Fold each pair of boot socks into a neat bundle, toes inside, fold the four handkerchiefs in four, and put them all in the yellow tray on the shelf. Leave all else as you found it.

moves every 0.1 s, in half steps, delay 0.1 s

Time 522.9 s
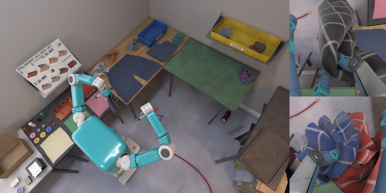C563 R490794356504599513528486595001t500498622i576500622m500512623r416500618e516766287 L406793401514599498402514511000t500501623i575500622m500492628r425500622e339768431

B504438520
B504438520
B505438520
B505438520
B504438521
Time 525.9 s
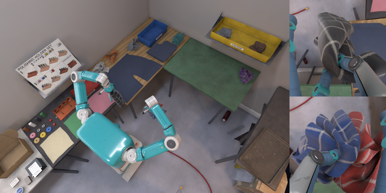C563 R495794370503599514523486596001t500498622i576500622m500512623r416500618e526766303 L409793410514599499401514506000t500501623i575500622m500492628r425500622e341768437

R508498494
B503442505
hold
B501441522
B500443509
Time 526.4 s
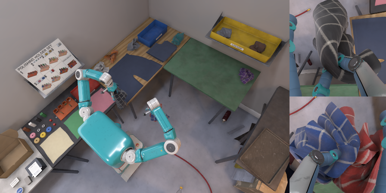C563 R499794366504599513528486595001t500498622i576500622m500512623r416500618e525766297 L416794411513599498402513512000t500501623i575500622m500492628r425500622e349768441

B501444491
B502444495
B504443512
B504443518
B504443519
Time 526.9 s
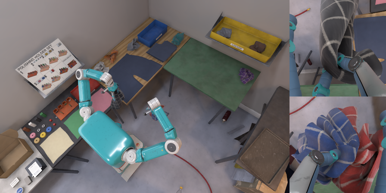C563 R501794364504599513530486594001t500498622i576500622m500512623r416500618e526766295 L418794411513599498402514514000t500501623i575500622m500491628r425500622e352768443

B503443519
B504443518
R496498502 B504443512
B505443513
B505443516
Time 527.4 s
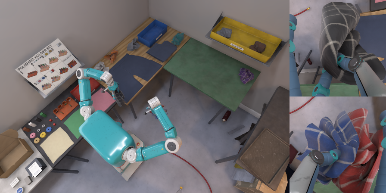C563 R502793366505599513530486594001t500498622i576500622m500512623r416500618e527766297 L419793413514599498402514514000t500501623i575500622m500491628r425500622e353768445

B506443518
B506443519
B506443520
B506443520
B506443520
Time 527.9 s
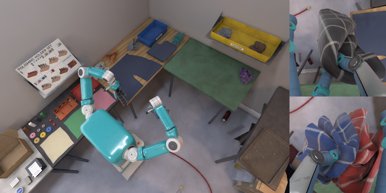C563 R504794367505599513531486594001t500498622i576500622m500512623r416500618e529766298 L422793414513599498402514515000t500501623i575500622m500491628r425500622e357768448

B506443521
B507443520
B507443520
B507443520
B506443520
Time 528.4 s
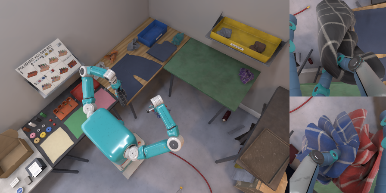C563 R507794369505599513532486594001t500498622i576500622m500512623r416500618e531766299 L425793417513599498402514515000t500501623i575500622m500491628r425500622e359768450

B506443521
B506443518
B507443517
B507443519
B506443520
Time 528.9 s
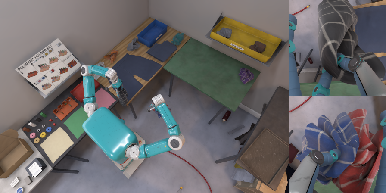C563 R509793370505599513532486594001t500498622i576500622m500512623r416500618e532766301 L427793419513599498402514516000t500501623i575500622m500491628r425500622e362768452

B505443521
B505443517
B505444513
B505444513
B505444514
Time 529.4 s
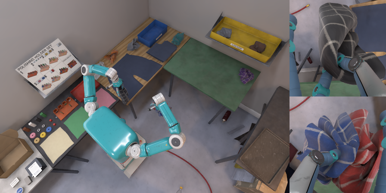C563 R510793373505599513531486594001t500498622i576500622m500512623r416500618e534766303 L428793420514599498402514515000t500501623i575500622m500491628r425500622e362768453

B505444513
hold
B503444513
B503444504
hold
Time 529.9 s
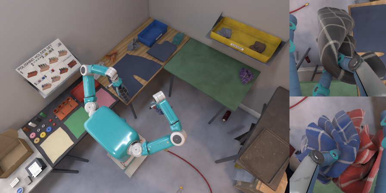C563 R510794376504599513529486595001t500498622i576500622m500512623r416500618e536767307 L427793422514599498402514512000t500501623i575500622m500492628r425500622e360768453

R503498496
B502444507
hold
hold
hold
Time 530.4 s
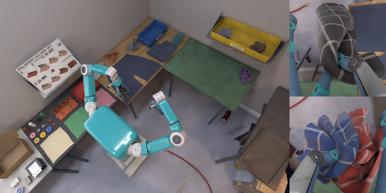C563 R511793376504599513530486594001t500498622i576500622m500512623r416500618e536766307 L427793422514599498402514513000t500501623i575500622m500492628r425500622e361768454

B501445499
B502445499
hold
B503444506
B503445504
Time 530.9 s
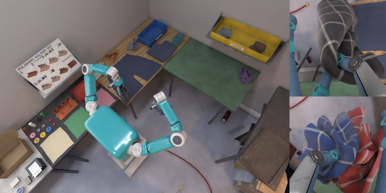C563 R512794376504599513530486594001t500498622i576500622m500512623r416500618e536766307 L429794423513599498402514514000t500501623i575500622m500491628r425500622e363768455

B503444509
B504444514
B504444509
B505444512
B505444514
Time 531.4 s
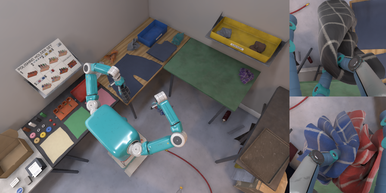C563 R513793375505599513532486594001t500498622i576500622m500512623r416500618e537766305 L431794424514599497402514516000t500501623i575500622m500491628r425500622e366768457

B506444515
B506444516
B506444518
B506444518
B507444517
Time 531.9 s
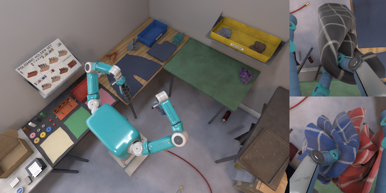C563 R515794376505599513533486593001t500498622i576500622m500512623r416500618e538766306 L434793425513599497402514517000t500501623i575500622m500491628r425500622e369768459

B508444516
B508444518
B507444520
B507444520
B508444518
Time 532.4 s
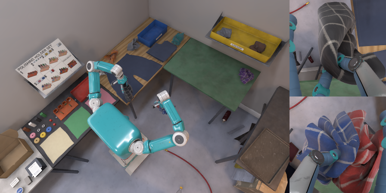C563 R518794377505599513534486593001t500498622i576500622m500512623r416500618e540766307 L437794427513599497403514518000t500501623i575500622m500491628r425500622e372768462

R500498500 B508444518
B508444520
B508444521
B508444521
B508444521
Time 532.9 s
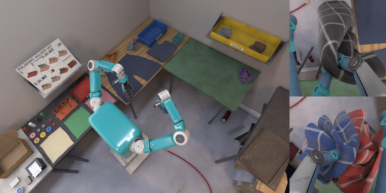C563 R520793378505599513535486593001t500498622i576500622m500512623r416500618e541766308 L439793429513599497403514518000t500501623i575500622m500491628r425500622e375768464

B508444520
B507444520
B507444520
B507444515
B507444513
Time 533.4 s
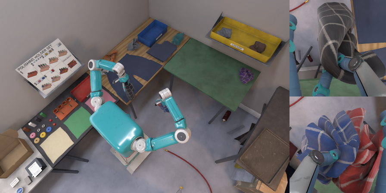C563 R521794381505599513534486593001t500498622i576500622m500512623r416500618e543766311 L440793431513599497402514517000t500501623i575500622m500491628r425500622e375768466

B506444515
B506444516
B505445511
B505445510
hold
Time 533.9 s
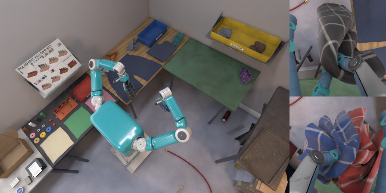C563 R522793383505599513533486593001t500498622i576500622m500512623r416500618e545766313 L441793432513599497402514517000t500501623i575500622m500491628r425500622e376768466

B504445506
hold
hold
hold
B503446500
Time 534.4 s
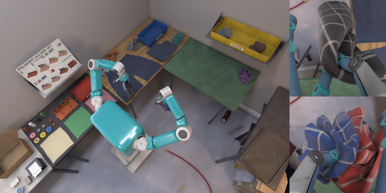C563 R522794385505599513532486594001t500498622i576500622m500512623r416500618e546766315 L440793433513599498402514515000t500501623i575500622m500491628r425500622e375768466

hold
B503445504
B503445504
B504446502
B504446502
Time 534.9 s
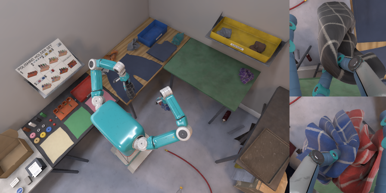C563 R523794385505599513532486594001t500498622i576500622m500512623r416500618e546766315 L441793433513599498402514516000t500501623i575500622m500491628r425500622e376768467

B505445508
B505445509
B506445511
B506445512
B507445515
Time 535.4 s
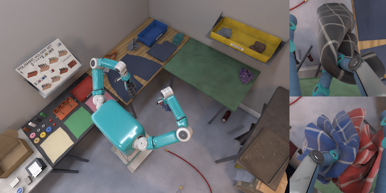C563 R525793383505599513535486593001t500498622i576500622m500512623r416500618e546766313 L444793434514599497403514518000t500501623i575500622m500491628r425500622e380768470

B507444516
B507444517
B508444518
B508444516
B509444518
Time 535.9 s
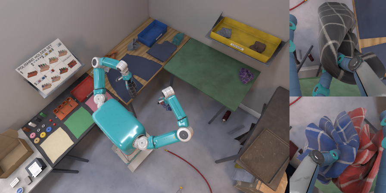C563 R527793384505599513536486592001t500498622i576500622m500512623r416500618e548766314 L447793435513599497403514519000t500501623i575500622m500491628r425500622e383768472

B509444518
B509444519
B509444520
B509444519
B509444520
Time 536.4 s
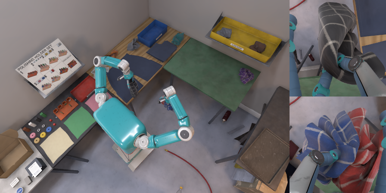C563 R529793385505599513537486592001t500498622i576500622m500512623r416500618e549766315 L450793438513599497403514520000t500501623i575500622m500491628r425500622e386768474

B509444520
B509444520
B509444519
B509445519
B509445519
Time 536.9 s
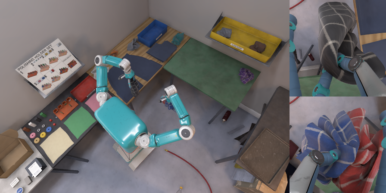C563 R531793387505599513537486592001t500498622i576500622m500512623r416500618e551766316 L452793439513599497403514521000t500501623i575500622m500491628r425500622e388768476

B509445519
B508445518
B508445518
B507445514
B507445513
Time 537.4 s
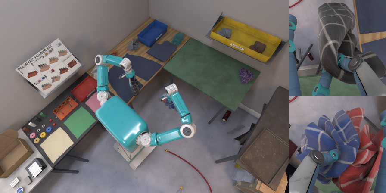C563 R533794390505599513536486592001t500498622i576500622m500512623r416500618e553766319 L453794441513599497403514520000t500501623i575500622m500491628r425500622e389768477

hold
B506446509
hold
B505446503
hold
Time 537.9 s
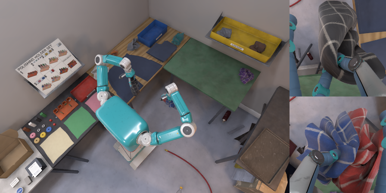C563 R533793391505599513535486593001t500498622i576500622m500512623r416500618e554766321 L453793442513599497403514519000t500501623i575500622m500491628r425500622e388768478

hold
B505446502
B506446499
B507446508
B509446515
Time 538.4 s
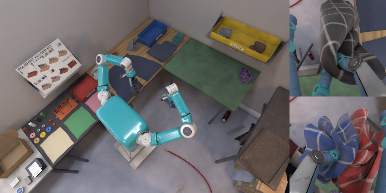C563 R534793389506599513537486592001t500498622i576500622m500512623r416500618e554766319 L455793442513599497403514521000t500501623i575500622m500491628r425500622e392768479

B510446514
B511445517
B512445519
B514445520
B515445520
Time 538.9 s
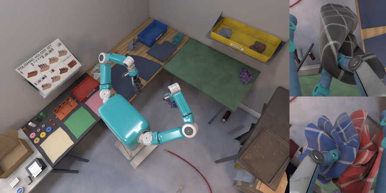C563 R538794391506599513539486591001t500498622i576500622m500512623r416500618e556766320 L459793445513599497403514522000t500501623i575500622m500491628r425500622e396768483

L500498500 B515445519
B515445519
B515445520
B514445520
B513446520
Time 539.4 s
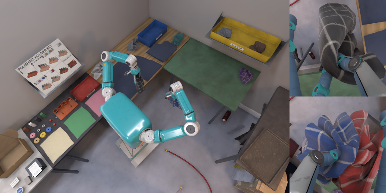C563 R542793394506599513539486591001t500498622i576500622m500512623r416500618e560766323 L464793448513599497404514523000t500501623i575500622m500491628r425500622e401768487

B513446521
B512446521
B511446521
hold
B507446521
